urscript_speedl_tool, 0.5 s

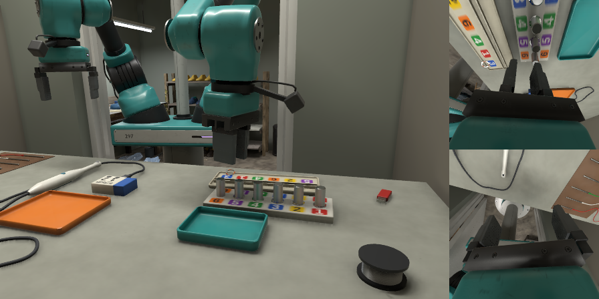R -357 45 725, 0 100 0, -98 0 -18, 94. L 7 135 508, -5 100 3, -54 0 -84, 27. Camera 217, -1 25 97, 100 2 0

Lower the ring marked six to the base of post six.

speedl(in_tool([0.000, 0.000, 0.000, 0.00, 0.00, 0.00]), a=5) # right
rq_move(0) # right
speedl(in_tool([-0.074, -0.099, 0.003, 0.25, -0.33, 1.47]), a=5) # left
rq_move(182) # left
